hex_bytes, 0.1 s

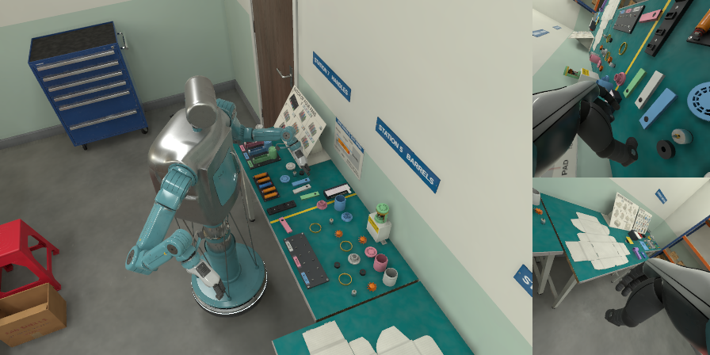R -266 1206 664, 1 100 0, 74 -1 -67, 38, tips 15 20 125, 21 73 125, 4 73 125. L 104 1462 1480, 30 95 11, -36 0 93, 39, tips 15 -10 115, 15 -83 115, 6 -43 74. Base. Camera 1536, -5 71 70, 100 7 0

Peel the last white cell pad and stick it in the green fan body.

8008008008008008009A480080080080080080080080080077F701836800800800990800800800800800800800800800800800800
